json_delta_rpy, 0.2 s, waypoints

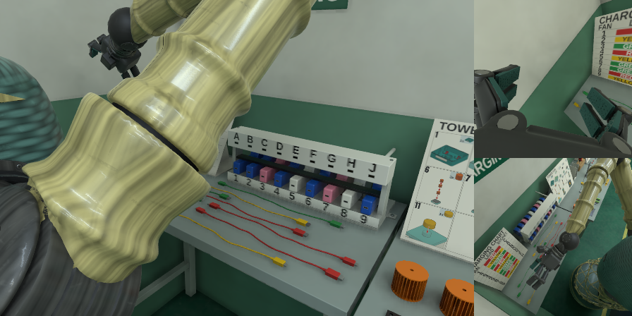R 535 361 348, 34 83 -44, 37 -55 -75, 112. Base. Camera -5 -477 435, 75 56 -34, 60 -80 2

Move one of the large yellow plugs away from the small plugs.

{"arm": {"position": {"x": -4.3, "y": -6.6, "z": 9.9}, "rotation": {"roll": 4.0, "pitch": 1.7, "yaw": 6.1}}}
